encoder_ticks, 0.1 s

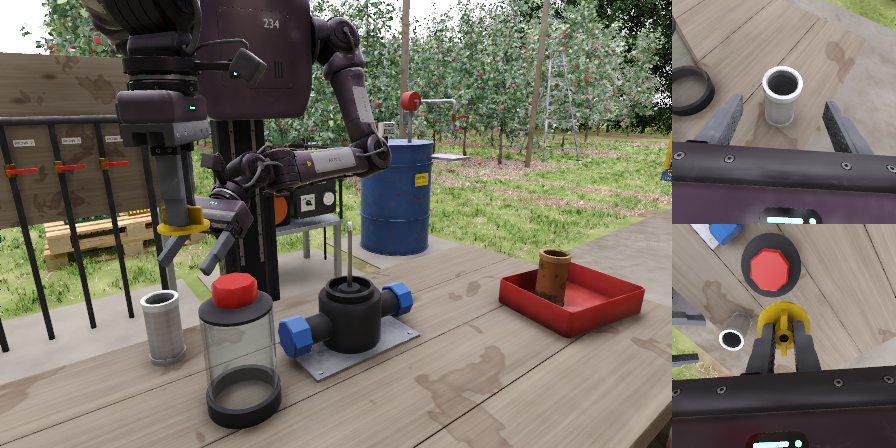R joints 111 28 -126 71 -71 26 -113, 596 -241 261, 0 0 -100, 90 -44 0, 17. L joints 22 9 -73 95 1 -42 -152, 410 -226 135, 50 -66 -56, -80 -60 0, 80. Torso joints 806. Base. Camera 1039 -282 362, -85 44 -28, 46 89 -2
3310,2364,613,2853,1239,2342,765,17,2295,2151,1223,3133,2061,1574,319,80,806,0,0,2048

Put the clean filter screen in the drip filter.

3310,2364,612,2851,1239,2342,764,0,2306,2119,1217,3061,2064,1611,321,80,806,0,0,2048
